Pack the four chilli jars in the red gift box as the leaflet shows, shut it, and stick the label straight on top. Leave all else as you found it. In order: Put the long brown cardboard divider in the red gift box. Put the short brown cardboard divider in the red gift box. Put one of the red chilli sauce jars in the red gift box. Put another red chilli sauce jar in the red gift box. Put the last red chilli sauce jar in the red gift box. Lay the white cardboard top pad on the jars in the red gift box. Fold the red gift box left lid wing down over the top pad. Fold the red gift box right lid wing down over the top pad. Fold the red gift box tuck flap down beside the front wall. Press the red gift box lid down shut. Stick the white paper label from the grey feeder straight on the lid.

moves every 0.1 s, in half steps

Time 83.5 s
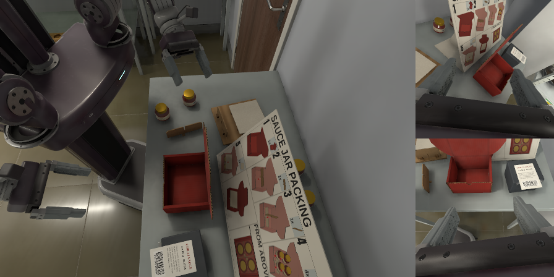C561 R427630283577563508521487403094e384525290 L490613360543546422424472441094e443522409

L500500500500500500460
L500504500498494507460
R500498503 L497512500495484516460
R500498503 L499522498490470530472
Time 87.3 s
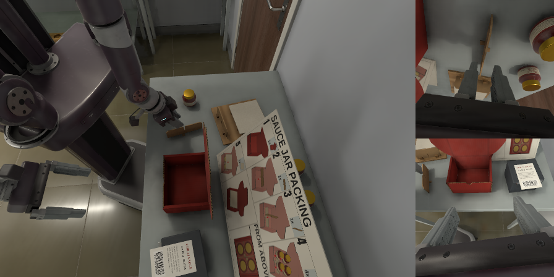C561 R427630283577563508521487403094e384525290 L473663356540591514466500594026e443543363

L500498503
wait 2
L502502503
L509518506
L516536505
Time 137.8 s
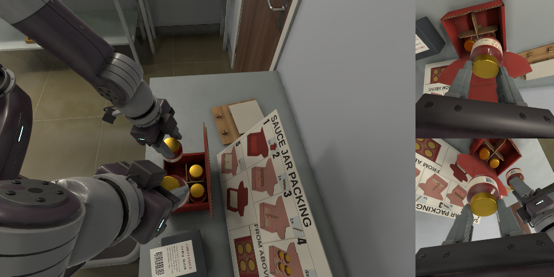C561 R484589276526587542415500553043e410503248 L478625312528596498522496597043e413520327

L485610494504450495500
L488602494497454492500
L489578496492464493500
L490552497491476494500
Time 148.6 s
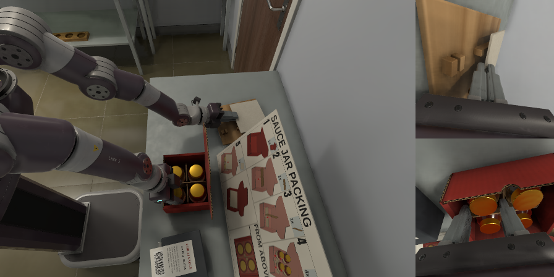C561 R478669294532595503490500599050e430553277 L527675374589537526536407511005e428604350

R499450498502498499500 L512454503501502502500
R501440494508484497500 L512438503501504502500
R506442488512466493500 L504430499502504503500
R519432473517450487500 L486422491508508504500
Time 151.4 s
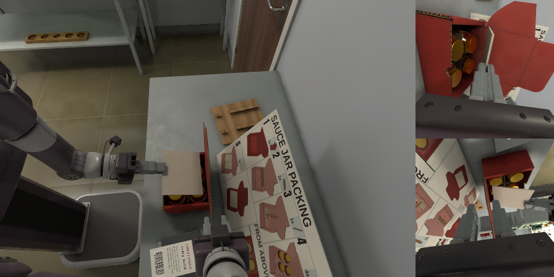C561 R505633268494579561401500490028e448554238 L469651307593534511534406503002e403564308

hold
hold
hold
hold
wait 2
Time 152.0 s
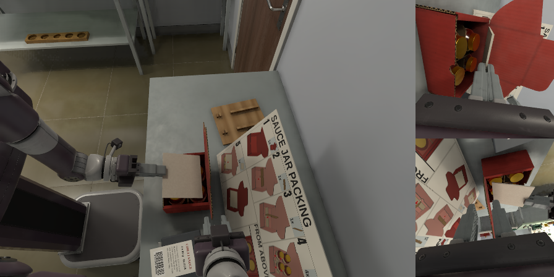C561 R505633268494579561401500490028e448554238 L469652306593535510535406503002e403564308

R498496504 L498498504
hold
hold
R497498502
hold
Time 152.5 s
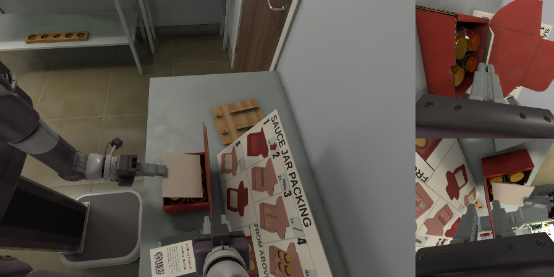C561 R505633268494579561401500490028e448554239 L469652306593535510535406503002e403564308

L500508500499500496500
Re500500500 L506524498500500490500e515544486
Re502498499 L509534498502498486500e519562483
L509538498502498486500
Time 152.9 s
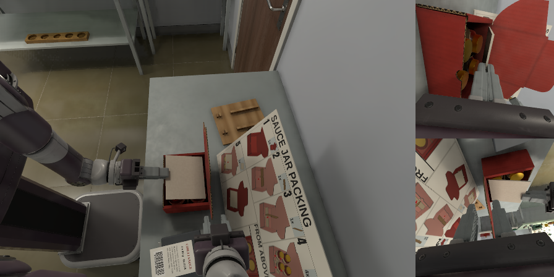C561 R505633268494579561401500490028e448554239 L471657306595528511528404503002e406572306

L504528499499500496510
L501516502497500515508
L496508501496500531500
L488504501496500541500
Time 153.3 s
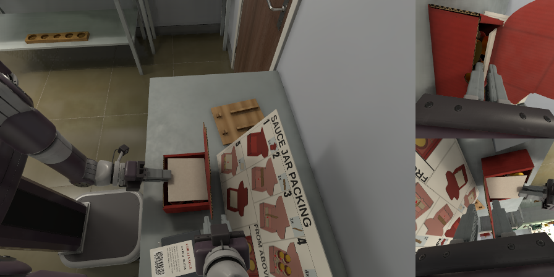C561 R505633268494579561401500490028e448554239 L471661305591540511540408505010e407572306

L480500500496500538500
L470490497497500522500
L472488499499500508500
L484492499500500503500
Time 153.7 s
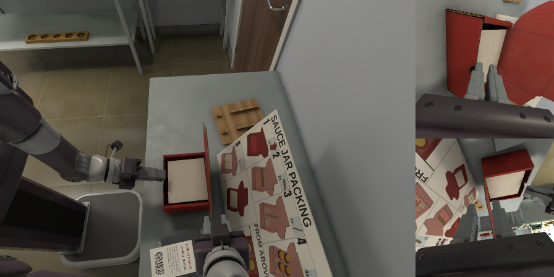C561 R505633268494579561401500490028e449554239 L466660305584553510552415506010e406562307

hold
hold
hold
L491484502496502501500
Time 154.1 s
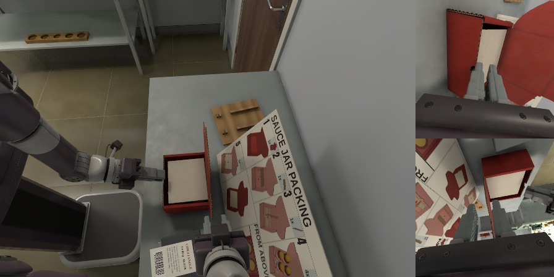C561 R505633268494579561401500490028e449554239 L466659305584553509553415506010e406562307

L488470501487506503500
Re498502501 L501460514470516507500e512448559
Re500506500 L520454533457522513518e526438601
L537446552450524520500
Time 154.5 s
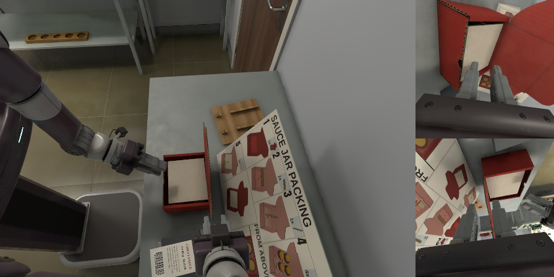C561 R505633268494579561401500490028e448554239 L468651309580558486560422518028e408551318

L549438568454524525500
L557432575460524530500
L559432574464522532500
L557444572468522537500
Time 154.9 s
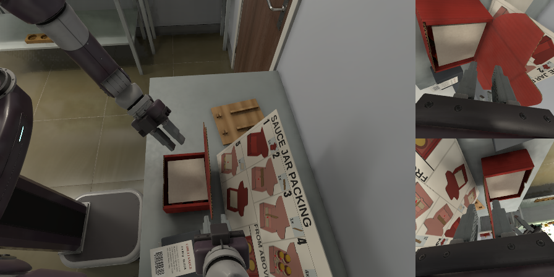C561 R505633268494579561401500490028e448554239 L480637323562565457578443527028e413538343

L555456566473522543500
L554468564476522548500
L554480567482522556500
L544494567492522559500
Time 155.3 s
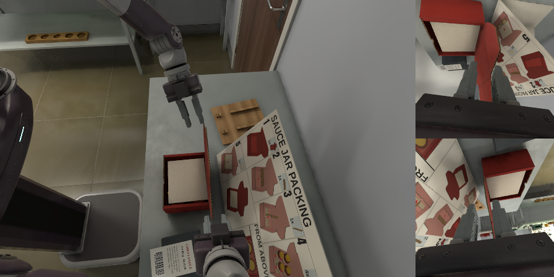C561 R505633268494579561401500490028e448554239 L492631337527574438596480518028e427538358

L528504557500516550500
L513506537505510534500
L505502516504504515500
hold
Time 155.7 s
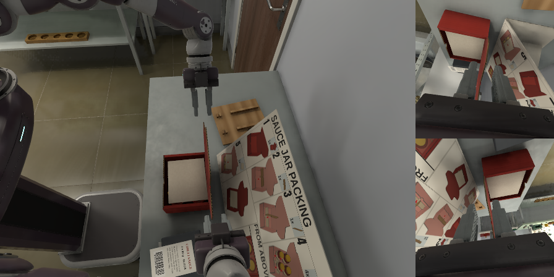C561 R505633269494579561401500490028e448554239 L496632344507579439599500512028e435550362

L496498498500500500500
hold
hold
hold
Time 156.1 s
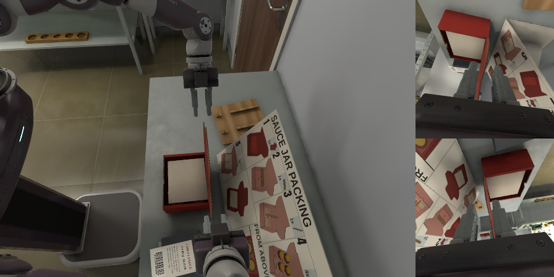C561 R505633268494579561401500490028e448554239 L495632344507579439599500512028e435551362

hold
L498498497
hold
L496498498
hold
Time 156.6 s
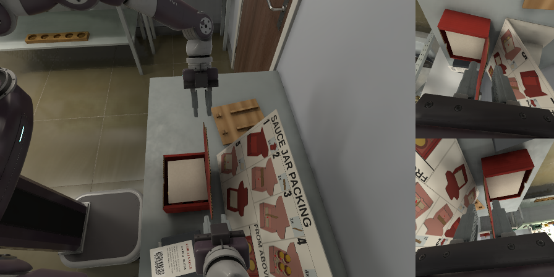C561 R505633268494579561401500490028e448554239 L495632344507579439599500512028e435550362

hold
R495516516 L502518486
R493532533 L506536475500502500500
R492538539 L507542470
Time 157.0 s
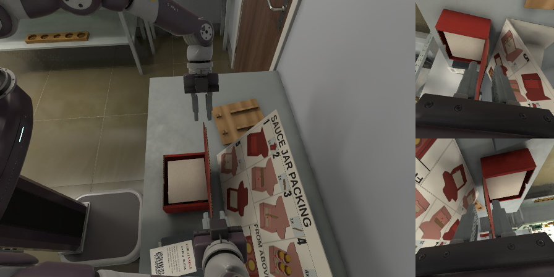C561 R504637272494579561401500490028e449556240 L496636341507579439599500511028e436554360

R495532529500500500500 L503534475
R495520516 L499518483
hold
hold
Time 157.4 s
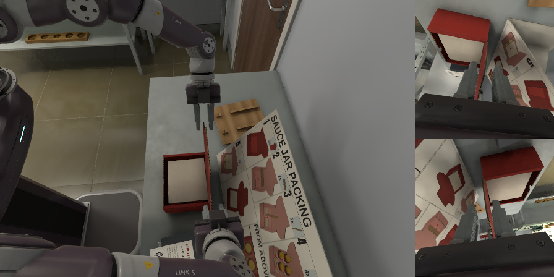C561 R504642276493579561401500489028e449559243 L497641337506579439599500511028e438557359

R496498501500500500472 L496498501500500500472
L497500500
hold
hold
